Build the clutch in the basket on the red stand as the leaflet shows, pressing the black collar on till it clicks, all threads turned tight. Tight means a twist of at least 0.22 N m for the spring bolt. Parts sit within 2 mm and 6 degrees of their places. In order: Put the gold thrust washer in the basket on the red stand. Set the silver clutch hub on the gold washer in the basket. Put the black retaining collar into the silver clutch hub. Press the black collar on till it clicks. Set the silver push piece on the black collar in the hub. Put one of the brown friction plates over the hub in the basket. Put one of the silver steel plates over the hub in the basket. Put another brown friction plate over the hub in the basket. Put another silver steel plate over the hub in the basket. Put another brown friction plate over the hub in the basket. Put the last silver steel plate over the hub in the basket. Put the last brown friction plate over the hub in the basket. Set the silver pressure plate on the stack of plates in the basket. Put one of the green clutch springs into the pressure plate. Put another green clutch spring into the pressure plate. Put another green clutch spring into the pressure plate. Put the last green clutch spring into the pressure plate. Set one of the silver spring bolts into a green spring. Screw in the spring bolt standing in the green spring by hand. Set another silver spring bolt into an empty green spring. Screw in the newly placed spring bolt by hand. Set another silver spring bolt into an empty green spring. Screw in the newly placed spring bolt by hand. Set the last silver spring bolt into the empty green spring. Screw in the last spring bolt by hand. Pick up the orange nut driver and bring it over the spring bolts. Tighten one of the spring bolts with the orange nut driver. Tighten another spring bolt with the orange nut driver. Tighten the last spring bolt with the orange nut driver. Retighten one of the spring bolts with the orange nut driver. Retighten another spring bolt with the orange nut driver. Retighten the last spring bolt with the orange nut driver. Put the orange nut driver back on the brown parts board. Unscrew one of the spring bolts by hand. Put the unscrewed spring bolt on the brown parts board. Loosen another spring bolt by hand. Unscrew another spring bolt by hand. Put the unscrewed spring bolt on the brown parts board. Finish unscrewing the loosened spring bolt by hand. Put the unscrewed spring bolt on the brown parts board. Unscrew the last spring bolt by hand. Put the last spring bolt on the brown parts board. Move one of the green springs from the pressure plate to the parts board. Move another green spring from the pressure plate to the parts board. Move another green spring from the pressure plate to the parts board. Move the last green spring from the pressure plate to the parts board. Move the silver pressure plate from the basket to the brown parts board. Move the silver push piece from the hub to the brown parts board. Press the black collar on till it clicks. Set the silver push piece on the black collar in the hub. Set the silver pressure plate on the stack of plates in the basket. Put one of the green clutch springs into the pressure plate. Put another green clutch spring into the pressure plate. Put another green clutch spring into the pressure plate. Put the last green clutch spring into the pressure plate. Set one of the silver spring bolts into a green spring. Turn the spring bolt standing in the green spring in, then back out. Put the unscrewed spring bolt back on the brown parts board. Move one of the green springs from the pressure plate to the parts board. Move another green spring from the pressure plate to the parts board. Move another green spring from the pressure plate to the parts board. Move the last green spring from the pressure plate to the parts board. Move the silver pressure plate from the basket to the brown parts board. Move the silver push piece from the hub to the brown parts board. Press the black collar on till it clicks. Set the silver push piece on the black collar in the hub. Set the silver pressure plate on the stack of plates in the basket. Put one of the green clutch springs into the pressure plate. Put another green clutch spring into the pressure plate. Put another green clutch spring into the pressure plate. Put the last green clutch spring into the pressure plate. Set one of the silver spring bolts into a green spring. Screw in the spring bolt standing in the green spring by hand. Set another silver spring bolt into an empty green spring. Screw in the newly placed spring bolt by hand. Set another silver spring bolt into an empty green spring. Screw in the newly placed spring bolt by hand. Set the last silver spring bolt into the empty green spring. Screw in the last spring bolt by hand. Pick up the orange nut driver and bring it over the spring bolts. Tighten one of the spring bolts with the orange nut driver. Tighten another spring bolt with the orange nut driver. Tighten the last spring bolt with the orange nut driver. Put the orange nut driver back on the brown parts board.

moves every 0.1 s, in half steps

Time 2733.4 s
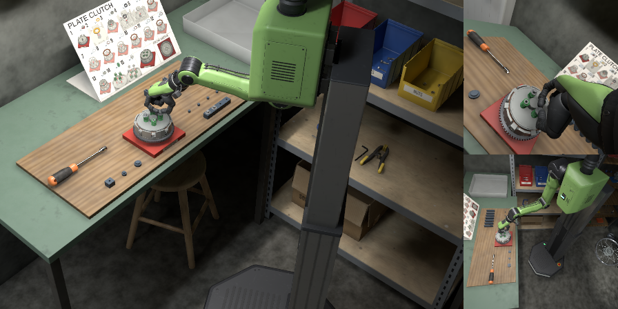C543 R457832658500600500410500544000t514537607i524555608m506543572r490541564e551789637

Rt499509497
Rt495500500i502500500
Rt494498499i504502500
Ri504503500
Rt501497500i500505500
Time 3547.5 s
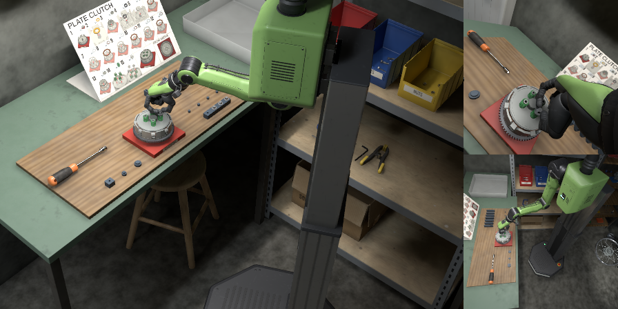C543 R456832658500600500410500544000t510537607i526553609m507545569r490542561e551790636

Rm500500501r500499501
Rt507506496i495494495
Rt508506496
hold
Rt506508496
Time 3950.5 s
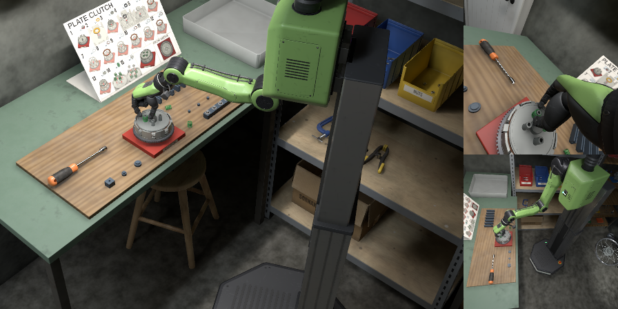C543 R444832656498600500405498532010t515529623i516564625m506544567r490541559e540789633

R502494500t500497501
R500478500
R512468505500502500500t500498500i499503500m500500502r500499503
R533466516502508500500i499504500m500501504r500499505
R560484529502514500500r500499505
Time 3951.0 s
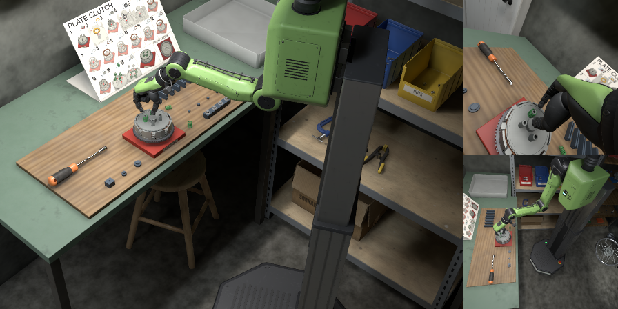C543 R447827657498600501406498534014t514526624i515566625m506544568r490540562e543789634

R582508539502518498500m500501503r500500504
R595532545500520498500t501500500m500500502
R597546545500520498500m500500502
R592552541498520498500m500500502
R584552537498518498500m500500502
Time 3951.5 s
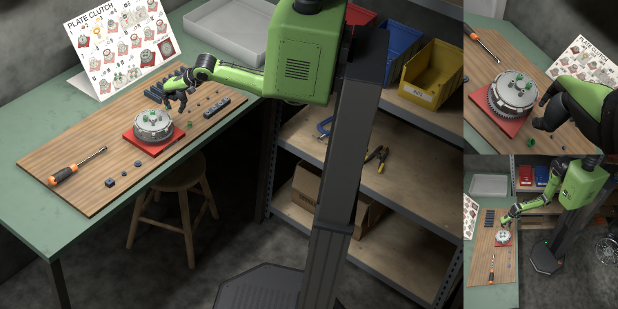C543 R470834667499600501413499549016t515526624i515568625m506544572r490540566e564789642

R570546530498514498500
R549532521498510498500
R527518513498506500500m500499501
R510508505
hold
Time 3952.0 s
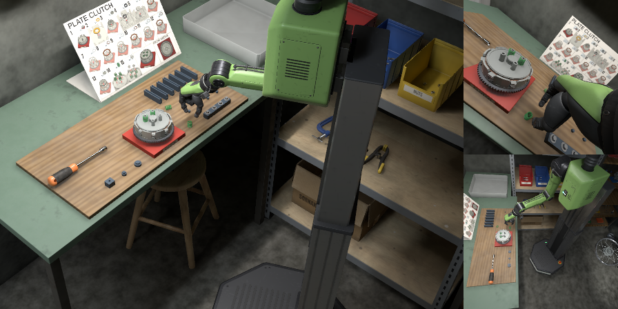C543 R481842672500600499417500556015t515525624i515568625m506543574r490540566e575787646

hold
hold
hold
R498510500
R496520500500498500500
R494530498500496498500
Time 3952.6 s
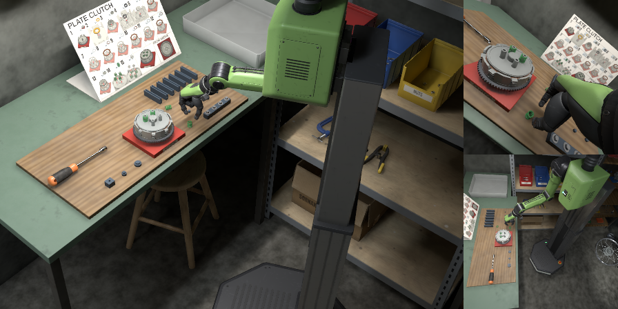C543 R481844672500600500417500556015t515525624i515568625m506543574r490540566e574787646

R494532498500494500500
R494532498
R496528498500496500500
R498522498
R500516500
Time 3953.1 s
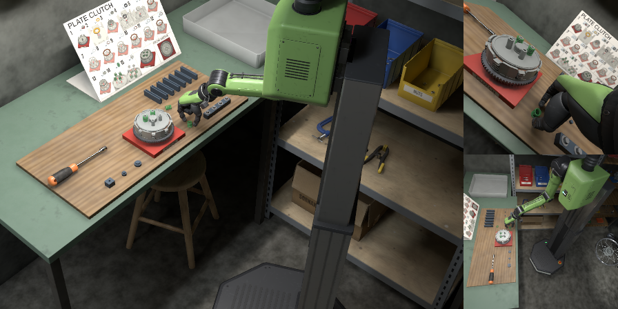C543 R480852672500600500415500553015t515526624i515568625m506543574r490540566e571788644

hold
R500504500
hold
R500500500
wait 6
Rt500503500i500495500
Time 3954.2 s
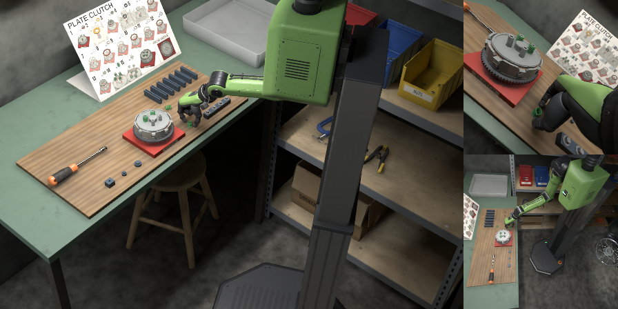C543 R480853672500600500415500553015t515526624i515568625m506543574r490540566e571788644

Rt500504500
Rt500504500i501494500
Rt500504500i501494500
Rt500503500i501494500
Rt499503500i500494500
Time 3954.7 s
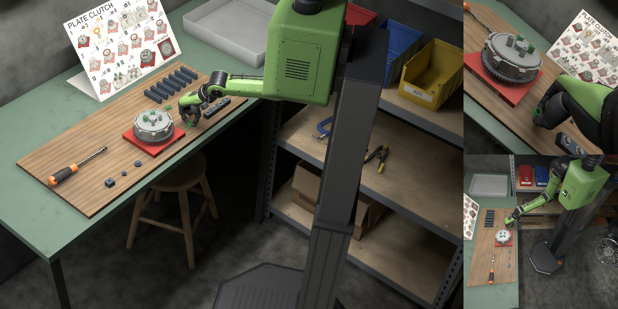C543 R480853672500600500415500553006t515531624i516560626m506543574r490540566e571788644

Rt500499500i500498499
Rt500504499i500495498m500500499r500500499
R500502500m500500497r500500497
Rt501506499
Rt500503500i500498500m500500497r500500497
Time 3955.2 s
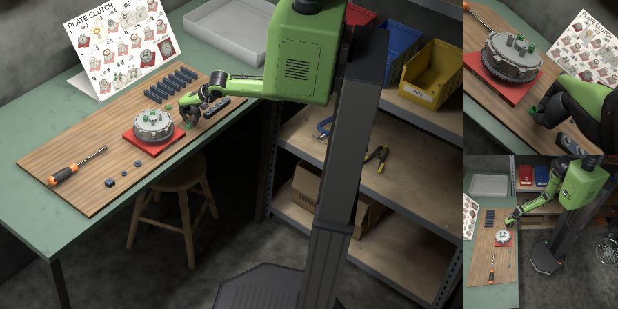C543 R480853672500600500415500553000t515535623i516554624m506543571r490540563e571788644

Rt500501500m500500497r500501498
Rt500502501i500499501m500500503r500500503
Rt500503501i500498501
hold
Rt500505500i501497500
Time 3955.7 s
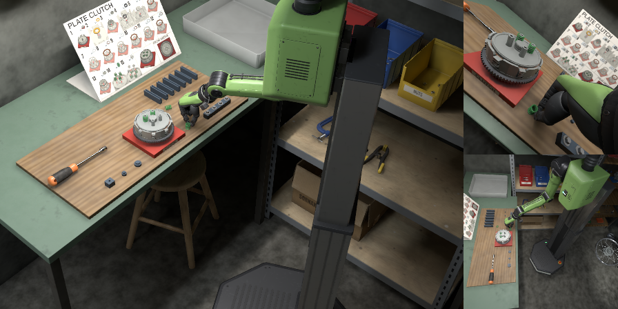C543 R480853672500600500415500553000t515538625i516553626m506543574r490540566e571788644

Rt499506500i500498500
Rt500504499i501496499
Rt500507497i501492497m500500497r500500498
Rt501506498i501493498r500500497
Rt500505499i500497499m500500497
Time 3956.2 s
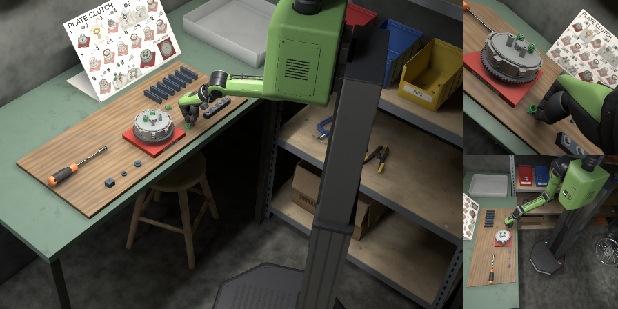C543 R480853672500600500415500553000t515539625i517549625m506543571r490541563e571788644

Ri500499500
Rm500500501r500500501
Rt501507498i501496499
Rm500501500r500501500
Rm500500498r500500498
Rm500500498r500500498
hold
Rm500500499
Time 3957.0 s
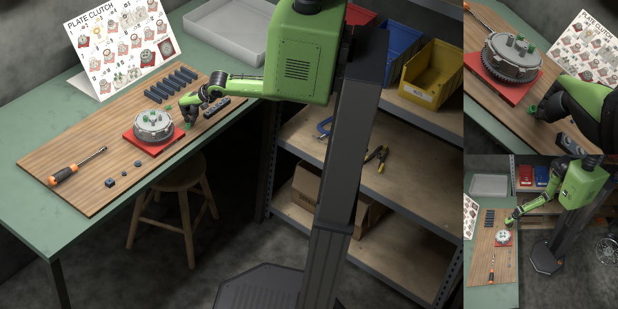C543 R480853672500600500415500553000t515540625i517551626m506544570r490541562e571788644

Rt500505498i500496498
hold
Rt500504498i500498499
Rt500502499i500502500m500500502r500500501
Rt500503499m500500503r500500502
Rt500504499i500501500m500500503r500500503
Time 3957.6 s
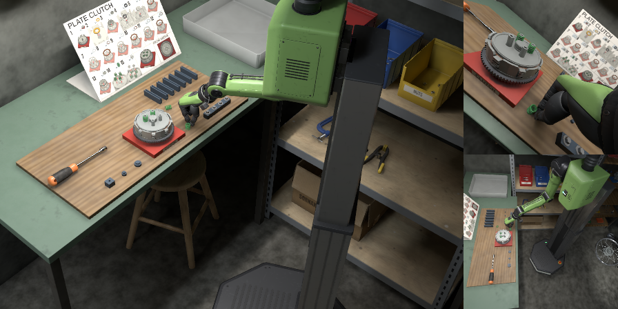C543 R480853672500600500415500553000t514538625i517550625m506543571r490541563e571788644

hold
Rm500500501
Ri500501500
hold
hold
Rm500500501
hold
hold
Ri500502500
hold
Rt500503499
hold
hold
Ri500501500
Rt500504499
hold
Rm500500499
hold
hold
Ri500502500
hold
Rt500503499
hold
Rm500500501
hold
Ri500501500
Rm500500499
Rm500500499
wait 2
Rt501503499i500503501
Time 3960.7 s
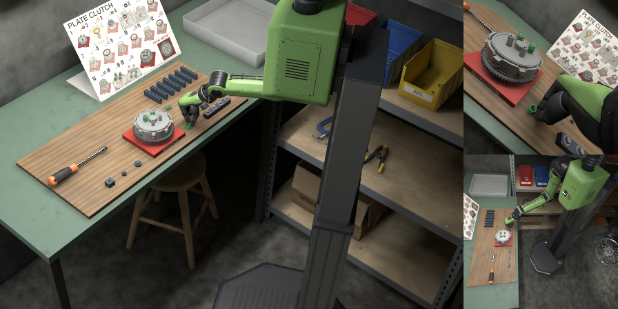C543 R480853672500600500415500553000t514538625i518550625m506543573r490541565e571788644

Rt500496500i499509502m500500501
Rt500488499i497520502r500500501
Rt500485500i497521501m500500502
Rt500489500
Ri500505497
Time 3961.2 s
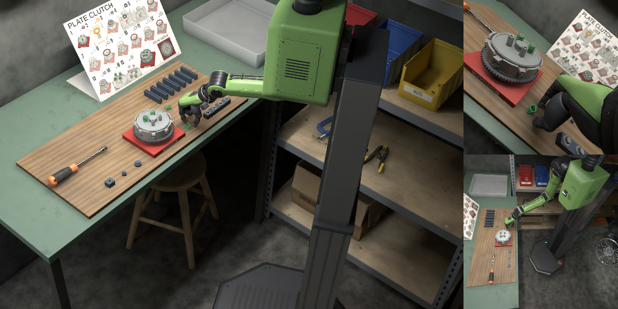C543 R480853672500600500415500553016t514525624i515569627m506543574r490541566e571788644

Rt500499500i500500498
hold
Rt500501500
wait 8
R498500496500498500500
R496498492t501501500
R495498490500498500500
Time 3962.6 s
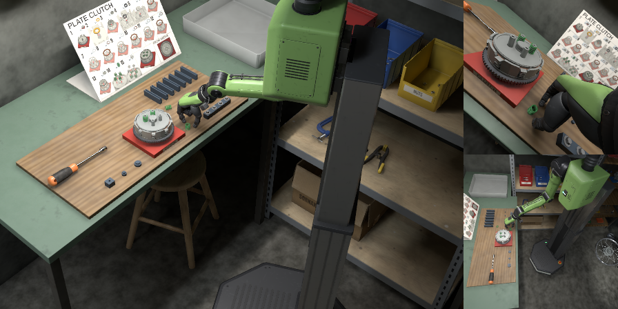C543 R480853671500600500415500552016t515525624i515569626m506543575r490541566e571788643

R495500490500496500500
R495500490
R495500490500496502500
R495498490
R498500492500498500500
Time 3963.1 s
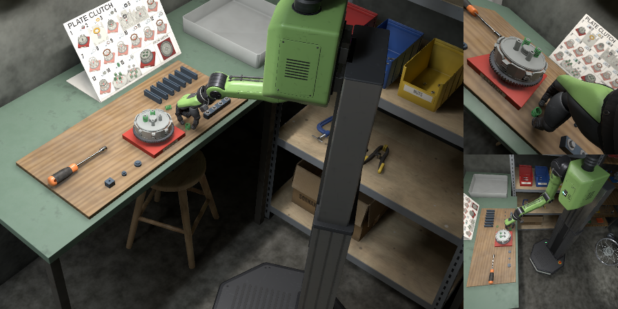C543 R478853669500600500413500550016t515526624i515569626m506543575r490541566e570789641

R498500496
hold
hold
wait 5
Rt500504500i500497500
Rt500505500i500496500
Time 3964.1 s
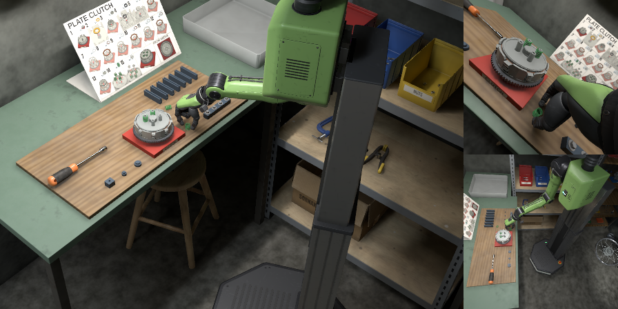C543 R478853668500600500413500549013t515527624i515568626m506543575r490541566e570789641

Ri500496500
Rt500504500i500496500
Rt500504500i500496500
Rt499504500i500496500
Rt499504500i500496500
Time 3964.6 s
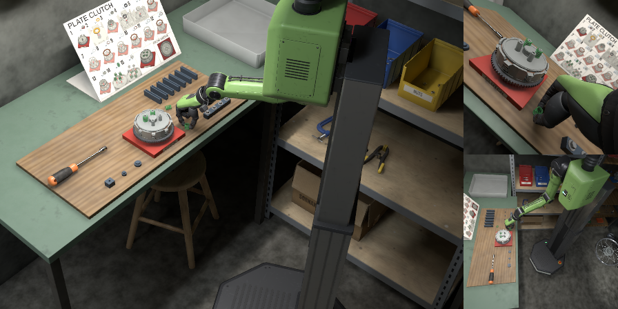C543 R478853668500600500413500549005t515533625i515563626m506543575r490541566e570789641

Rt500501500i500499500
Rt501504499i501496499m500500498r500500499
Ri501495498m500500497r500500497
Rt501506498i501493498m500500497
Rm500500497r500500497
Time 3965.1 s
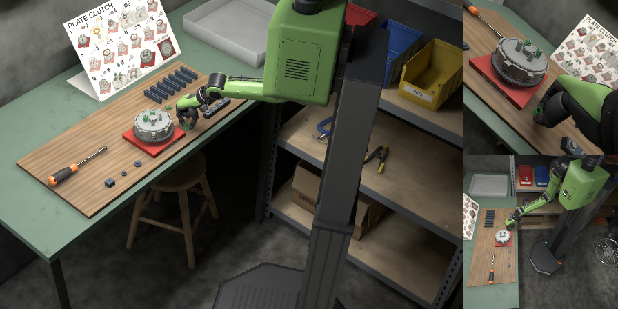C543 R478853668500600500413500549004t515534624i516561625m507544572r490541563e570789641

Rm500500497
Rt500505499m500500497r500501498
hold
hold
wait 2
Rt500503499i500498499
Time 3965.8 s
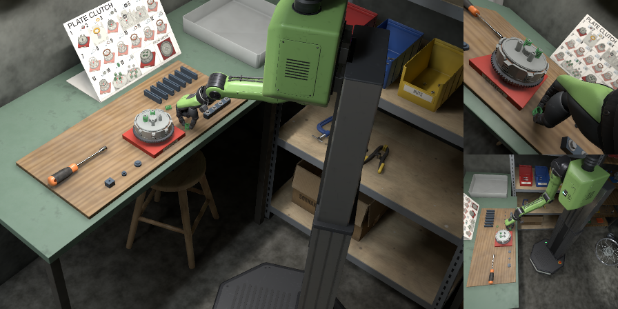C543 R478853668500600500413500549004t515533625i516561625m507544569r490542561e570789641

Rt500500499i500499500
Rt500498500i500501500
Rt500497500i500503500
Rt500496500i500504500
Ri500504500
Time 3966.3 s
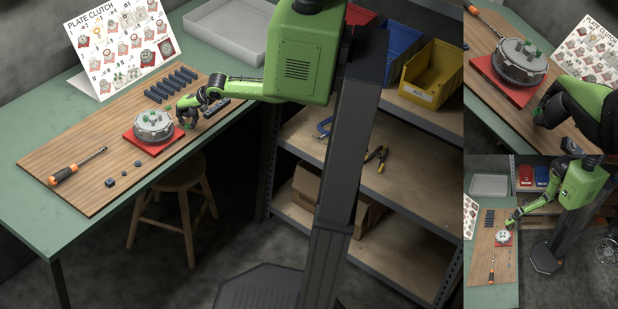C543 R478853668500600500413500549008t515530624i516564625m507544569r490542561e570789641

Rt500497500m500500502r500499502
Rr500499504
Ri499500500m500500502r500499504
Rm500500502
Rm500500502r500500502
Rm499500502
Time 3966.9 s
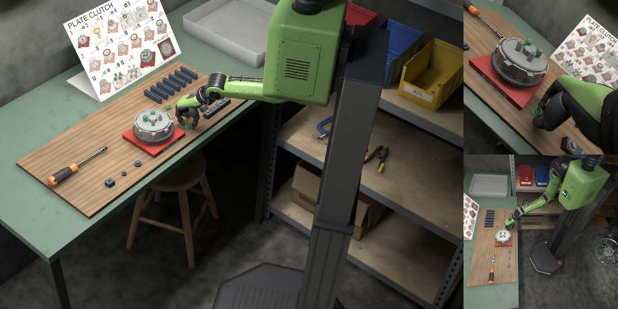C543 R478853668500600500413500549012t515527624i515566626m507543572r490540565e570789641

Rm499500502
Rm500500502
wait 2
R500500498
R498502496500498500500
hold
R498500498
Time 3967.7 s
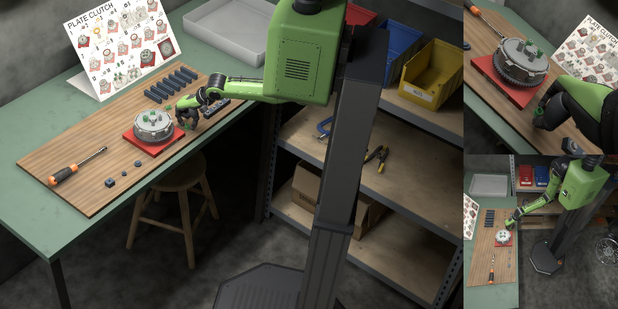C543 R478853668500600500413500549012t515527624i515566626m507543574r490541566e570789641

hold
Rt500505500i501494500
hold
Rt500505500i501494500
Rt500505500i500494500
Rt500502499i500497499
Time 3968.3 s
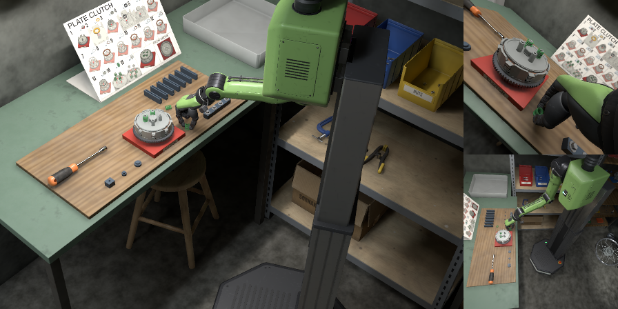C543 R478853668500600500413500549005t515532625i516561626m507543574r490541566e570789641

Rt501504498i501495498m500500498r500500498
Rm500500497r500500497
Rt501507499i501493499m500500497
Rt500507499m500500497r500500497
Rm500500497r500500497
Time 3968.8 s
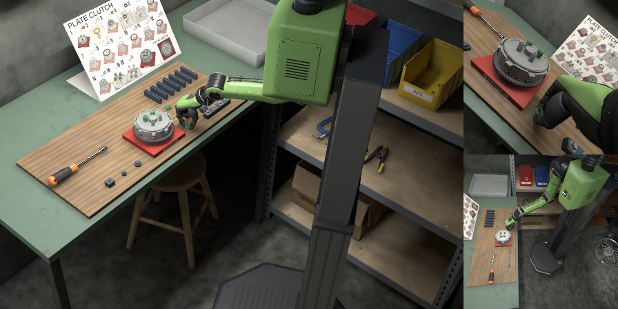C543 R478853668500600500413500549004t515532624i516559626m507544571r490541563e570789641

hold
hold
hold
hold
R500490500
R500480500500502500500
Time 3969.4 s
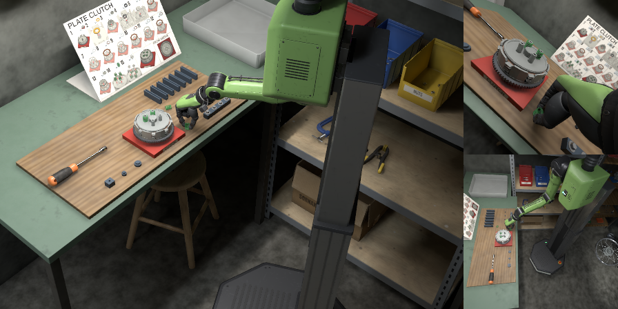C543 R478851668500600500413500549004t515532624i516559626m507544569r490541561e570789641

R498470500
R496462498
R486448493
R473438485502496500500
R453426477502492500500
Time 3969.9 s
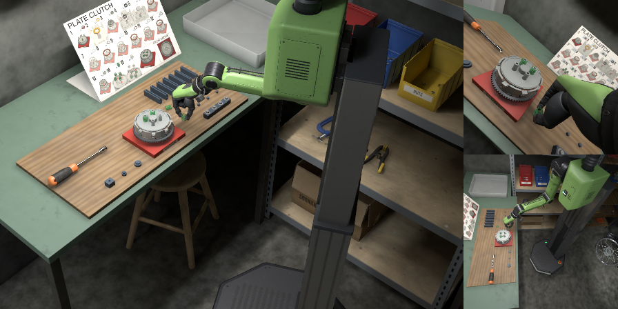C543 R474839666500600501412499548004t515532624i516559626m507544569r490541560e569789641

R438422469502488500500
R430430464500486500500
R430446462498486500500
R442466469498488500500
R459484478498492500500
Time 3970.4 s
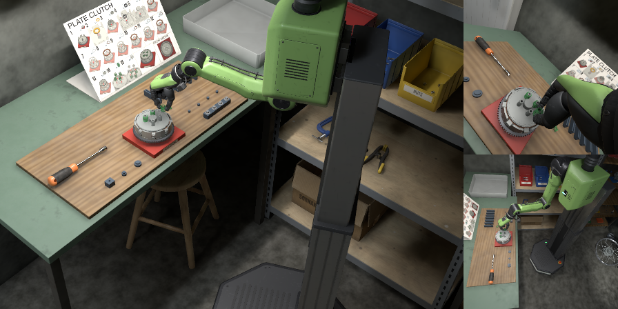C543 R458825658500600501408499538004t515532624i516559626m507544569r490541560e553790636

R479496487498496500500
hold
hold
hold
hold
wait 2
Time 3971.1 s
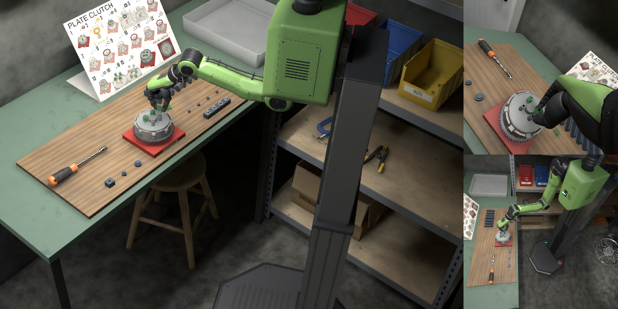C543 R456825657500600500407500537004t515532624i516559626m507544569r490541560e550790635

R502502500502498504500
R504506500504496508500
R504508498507494510500t499506499i501493498m500500499r500501499
R504506498507494512500
R504508498507494514500
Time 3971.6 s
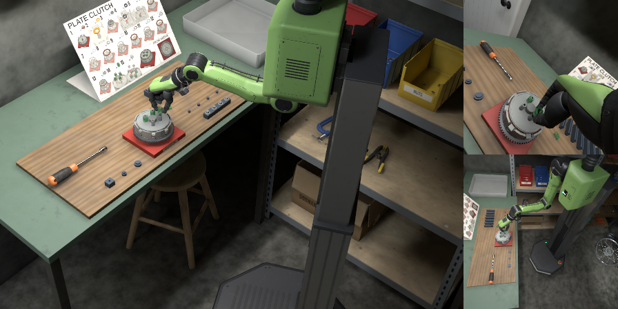C543 R457826657492600504406491533004t515532625i516559626m507544568r490542560e554791634

R506506498509492514500
R508506496509492514500
R506504496507494512500
R506506496505496510500
R504508498504496508500
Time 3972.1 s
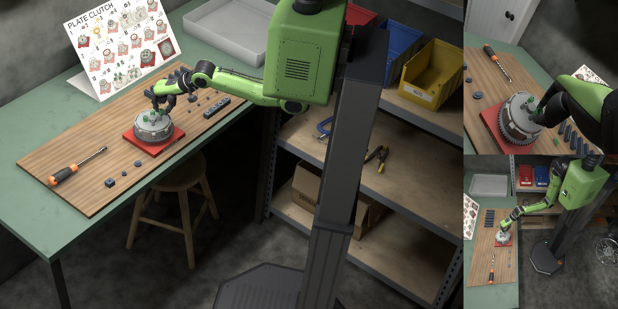C543 R458828656481598509406480527004t514532625i516559626m507544568r490542560e561791632

R500508498
R496506500
R494504502498500498500
R496502502498502496500
R496500502498502494500
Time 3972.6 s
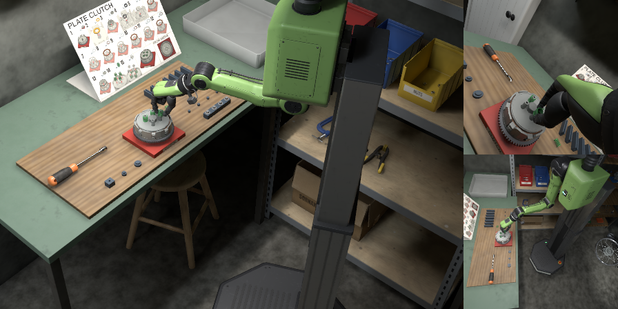C543 R457829657482598509406480527004t514532625i516559626m507544568r490542560e561791632

R496500502498502494500
R496502500495504490500
R496502500495504488500
R494500500495504488500
R496502500495504486500
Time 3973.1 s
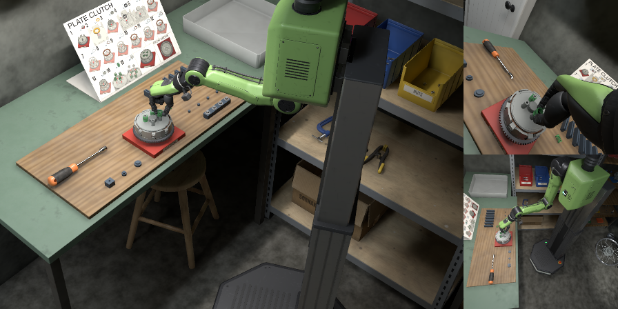C543 R456829657491599506405490530004t514532625i516559626m507544568r490542560e556791633

R498502500493504486500
R498506502495504488500
R498508502496502492500
R500510500498502494500
R500508500
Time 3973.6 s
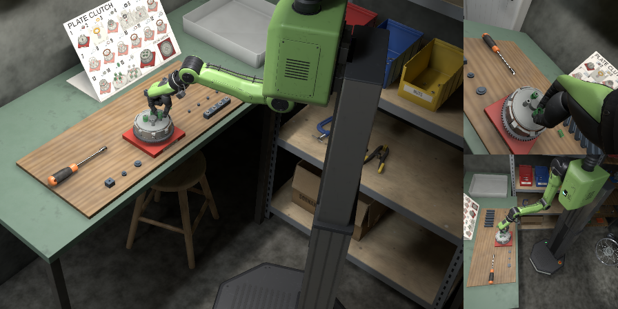C543 R456831657499600502406499533004t514532625i516559626m507544568r490542560e551791634

R500504500
Rt501506498
hold
hold
Rt500503500i500497499
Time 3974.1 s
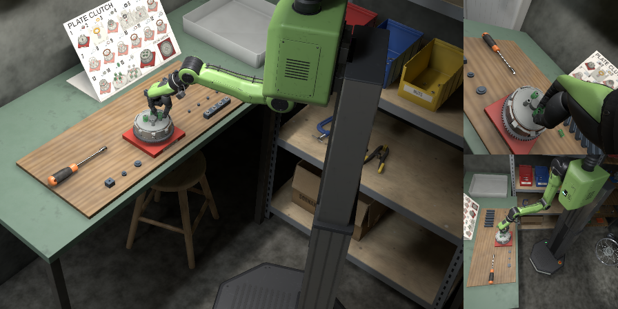C543 R456832657499600502406499533004t515532624i516559626m507544568r490542560e551791634

Rt499500500i500500501
Rt500499500i500502500
Rt500497500i500503500
Rt500496500i500504499
Ri499506499m500500502r500500502
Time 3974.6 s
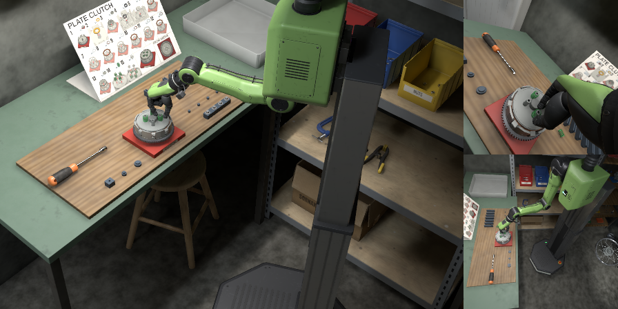C543 R456832657499600502406499533010t514528625i516563626m507544568r490542560e551791634

Rt500500499i499504499r500499504
Ri500501500m500501503r500499505
R500494500t501502500i500499500m500500502
R502488500m499500502r500500502
R502476498m499500502r500500501
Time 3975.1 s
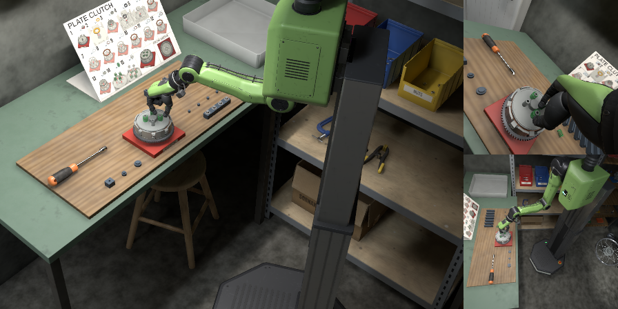C543 R457830657499600503406499533010t515529625i515565626m506544571r490541565e551791634

R500466498i500499500m500500502r500500501
R500462500m500500502
R500470500500502500500m500500502
R500482500
hold
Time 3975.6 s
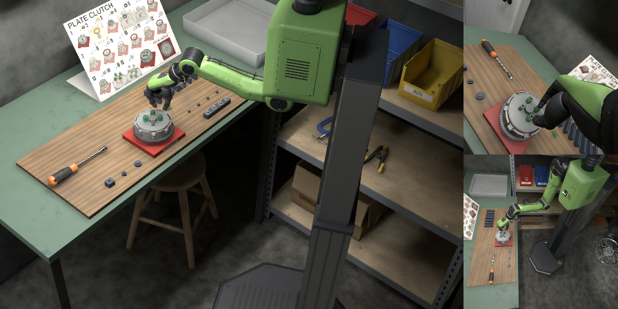C543 R457823657499600502406498534009t515530625i515564626m506544574r490541566e551790634

R500498500
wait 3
R500504508500504500500t500497500i500503500
R501510516498510502500
R502520532494518504500t500497500
R505528546492526506500
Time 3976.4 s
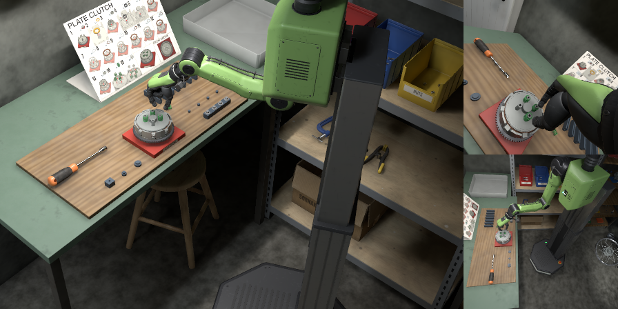C543 R457825660498600501409498540013t515527625i515567626m506544574r490541566e551790637

R505532558492532508500
R508534564490534509500
R510536566491534511500
R512538565491534511500
R512538563489534511500
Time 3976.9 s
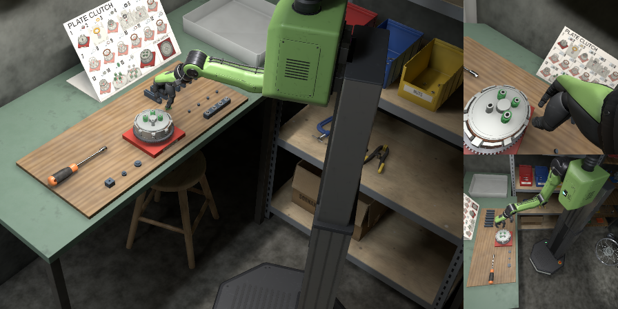C543 R458834675489599494424496565014t515526625i515567626m506544574r490541566e555788647

R512538563489534511500
R513538561487534513500
R515538559487532513500
R515536555489530511500
R515532549489528511500
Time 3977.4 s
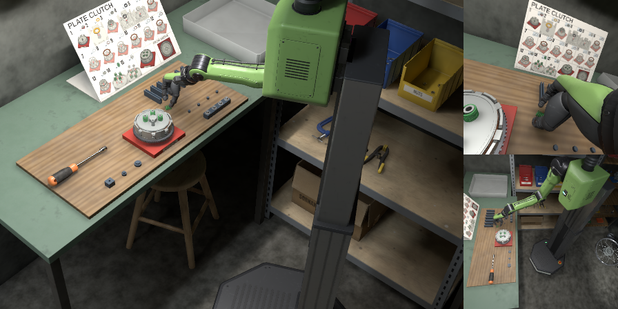C543 R461844690476596487447498585014t515526625i515567626m506544574r490541566e556786654

R512522537492522508500
R509514526494514506500
hold
hold
hold
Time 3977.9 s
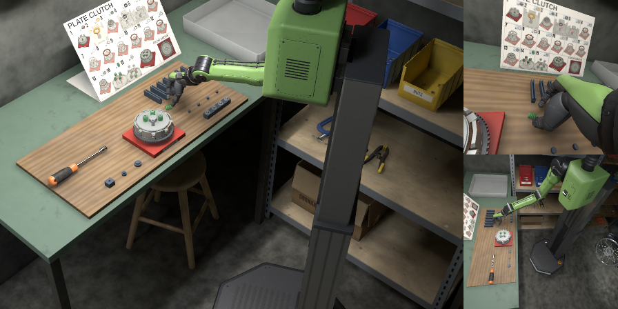C543 R463847695470594486457500590014t515526625i515567626m506544574r490541566e556785656

R500500500
hold
hold
R500500500
hold
Rt500499500i500502500
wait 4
R498502500498502502500
R498506498496504504500
R498508496496504508500
